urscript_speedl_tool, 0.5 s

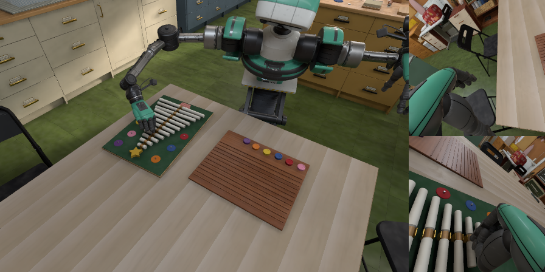R -211 717 759, 10 99 -14, 59 -17 -79, 0, tips 21 44 80, 17 48 124, 6 43 74, -10 40 66, -23 39 60. L 603 441 626, 0 100 0, 8 0 100, 96, tips 15 12 123, 21 -106 124, 4 -106 125, -13 -107 122, -28 -104 102. Base. Camera 760, 1 70 71, 100 -2 0

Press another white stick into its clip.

speedl(in_tool([0.000, -0.002, 0.020, 0.00, 0.00, 0.00]), a=5) # right
rq_move(255) # right
set_thumb([0.000, 0.000, 0.000]) # right
set_index([0.001, -0.003, -0.002]) # right
set_middle([0.000, 0.000, 0.000]) # right
set_ring([0.000, 0.000, 0.000]) # right
set_little([0.000, 0.000, 0.000]) # right
speedl(in_tool([0.000, 0.000, 0.000, 0.00, 0.00, 0.00]), a=5) # left
rq_move(0) # left
set_thumb([0.000, 0.000, 0.000]) # left
set_index([0.000, 0.000, 0.000]) # left
set_middle([0.000, 0.000, 0.000]) # left
set_ring([0.000, 0.000, 0.000]) # left
set_little([0.000, 0.000, 0.000]) # left
set_base([0.000, 0.000, 0.000])
